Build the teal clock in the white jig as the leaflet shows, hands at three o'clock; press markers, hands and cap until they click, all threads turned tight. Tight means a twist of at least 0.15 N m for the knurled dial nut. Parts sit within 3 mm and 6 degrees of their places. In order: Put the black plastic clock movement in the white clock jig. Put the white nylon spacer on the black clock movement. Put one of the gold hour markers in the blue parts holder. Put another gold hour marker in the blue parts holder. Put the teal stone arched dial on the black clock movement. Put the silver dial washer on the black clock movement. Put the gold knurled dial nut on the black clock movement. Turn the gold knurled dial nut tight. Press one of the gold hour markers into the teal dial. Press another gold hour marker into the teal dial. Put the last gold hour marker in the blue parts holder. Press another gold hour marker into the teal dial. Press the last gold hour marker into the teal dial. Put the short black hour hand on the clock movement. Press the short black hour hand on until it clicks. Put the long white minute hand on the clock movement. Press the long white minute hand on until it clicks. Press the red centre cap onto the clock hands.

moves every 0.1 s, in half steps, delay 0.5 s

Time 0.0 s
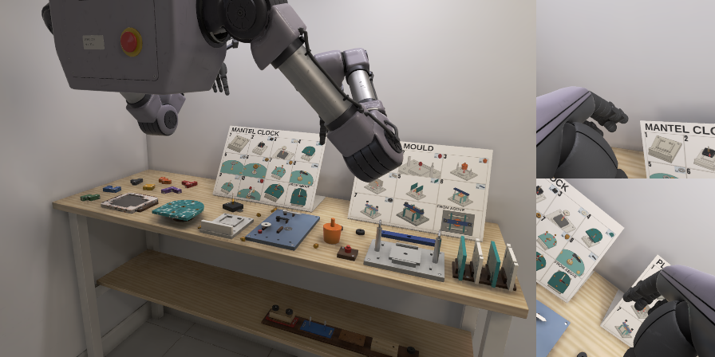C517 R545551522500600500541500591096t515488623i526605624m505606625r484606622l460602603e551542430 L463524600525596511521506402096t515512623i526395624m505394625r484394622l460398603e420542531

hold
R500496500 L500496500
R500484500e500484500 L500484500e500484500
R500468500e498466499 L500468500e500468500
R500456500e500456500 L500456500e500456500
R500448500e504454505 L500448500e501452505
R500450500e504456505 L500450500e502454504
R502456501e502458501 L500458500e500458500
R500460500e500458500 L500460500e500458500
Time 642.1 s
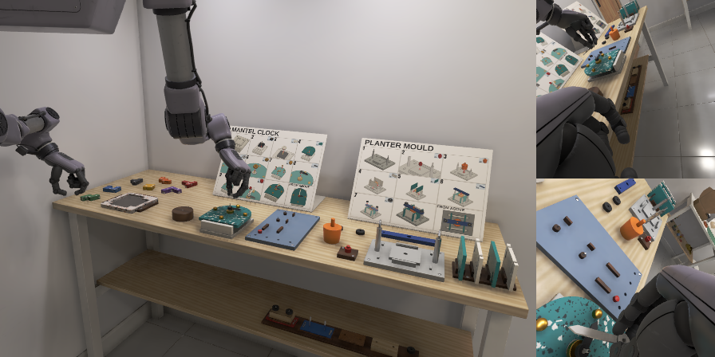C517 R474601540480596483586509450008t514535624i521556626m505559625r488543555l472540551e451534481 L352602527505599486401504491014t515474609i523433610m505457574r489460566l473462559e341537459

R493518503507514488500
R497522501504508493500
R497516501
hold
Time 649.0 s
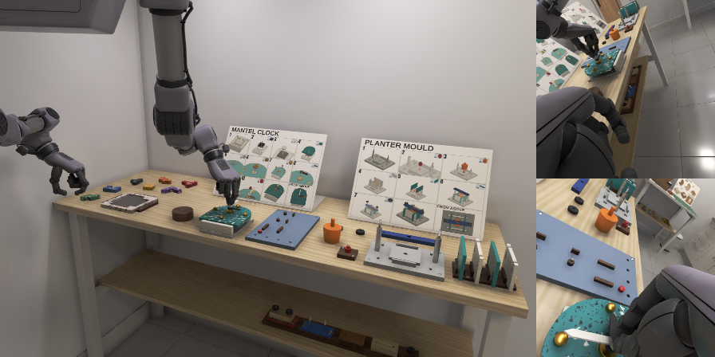C517 R471608542500600500572500431000t514543624i521551626m505552624r488541561l473539555e444533484 L352602527506599486401504491014t515474609i523433610m505457574r489460566l473462559e341537459

R496512495
R495514492
R495516492
hold
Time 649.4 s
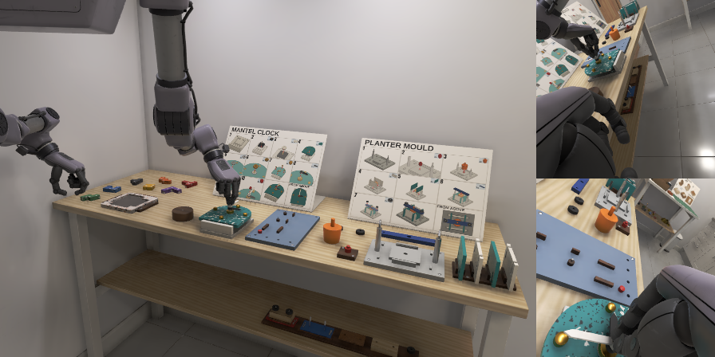C517 R471609542500600500572500431000t514543624i521550626m505551624r489541562l473538556e444533484 L352602527506599486401504491014t515474609i523433610m505457574r489460566l473462559e341537459

hold
hold
R496508495
R498504499
R500496500
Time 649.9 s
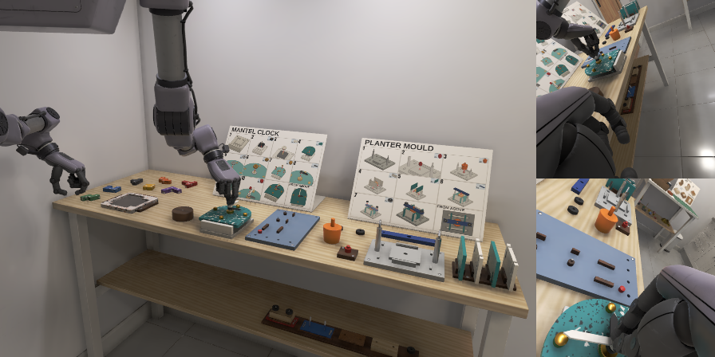C517 R471609542501600501572500430000t514543624i521549625m505551624r489541562l473538556e444533484 L352602527506599486401504491014t515474609i523433610m505457574r489460566l473462559e341537459

R502490501i500497499
R502490501t501501499i500501500m500503500r500500501l500500501
Rt501491500i501510501m500510501r500499503l500499502
Rt501484501i501514501m500514501r500499504l500499503
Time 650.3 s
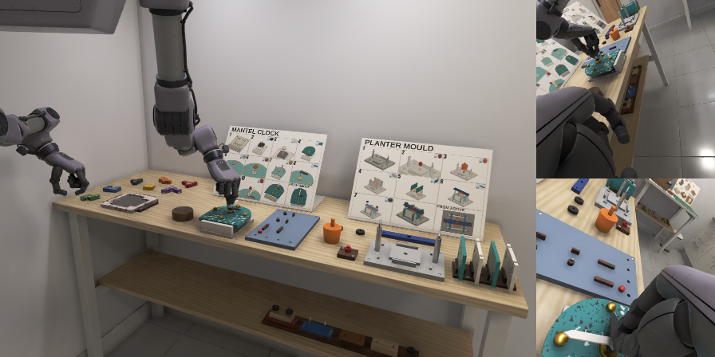C517 R471609542500600501572500431000t515544624i521549625m505552624r489541562l473538556e444533484 L352602527506599486401504491014t515474609i523433610m505457574r489460566l473462559e341537459

Rt501485501i501514500
Ri501509499r500500501
hold
hold
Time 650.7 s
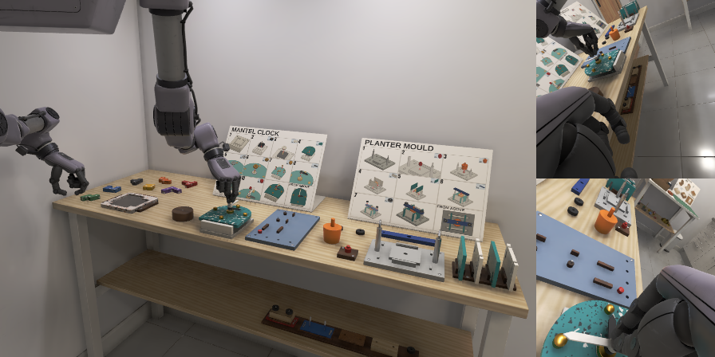C517 R471607543500600500572500431000t514542624i521552626m505555624r489541563l473538557e444534483 L352602527506599486401504491014t515474609i523433610m505457574r489460566l473462559e341537459

Ri500501500
hold
hold
hold
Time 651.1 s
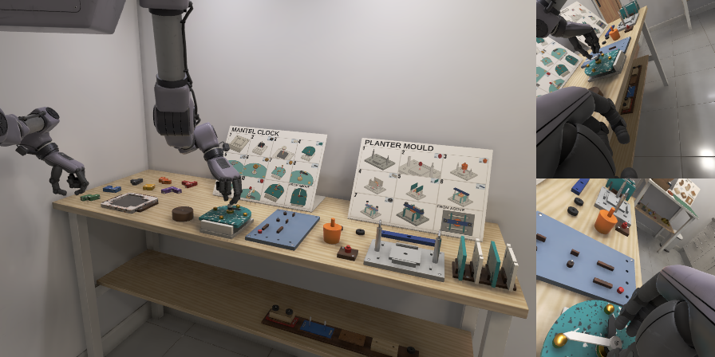C517 R471607542500600500572500431023t515528625i522565625m505566625r489540566l473537560e444534484 L352602527506599486401504491014t515474609i523433610m505457574r489460566l473462559e341537459

R500486500
R504474498t500501500i500499500m500499500
R515474486500496500500
R529484471498492499500
R545506452498490499500
R556526442500488500500
R559536440501488498500
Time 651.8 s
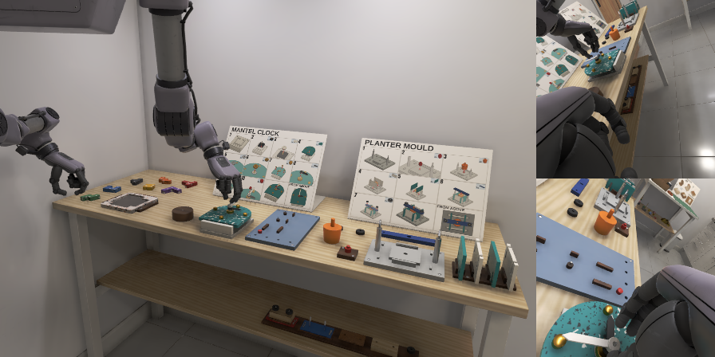C517 R472604542500600501572501431024t515527625i522566625m505566625r489540566l473537560e444534482 L352602527506599486401504491014t515474609i523433610m505457574r489460566l473462559e341537459

R558538442500488500500
R554542446500488500500
R545542457500490500500
R529538471500494500500
